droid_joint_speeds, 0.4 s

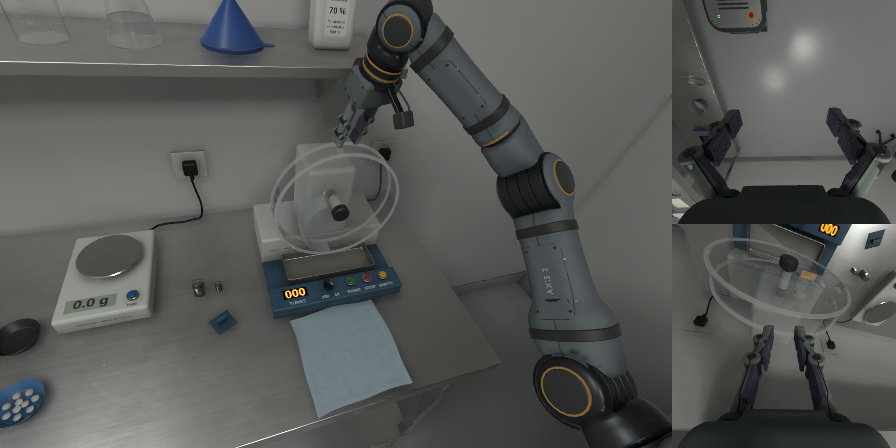R joints 18 124 58 95 -107 37, 279 -706 412, 9 -33 -94, 97 26 0, 28. L joints 4 146 110 145 -77 11, 402 336 252, 0 0 -100, 0 100 0, 106. Torso joints 656. Camera 519 -173 721, -31 -66 -68, -94 31 12

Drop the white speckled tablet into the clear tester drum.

[-0.14, 0.19, -0.01, 0.25, 0.00, 0.07, 0.55, 0.00, -0.01, 0.00, -0.01, 0.00, 0.00, 0.00, 0.000]
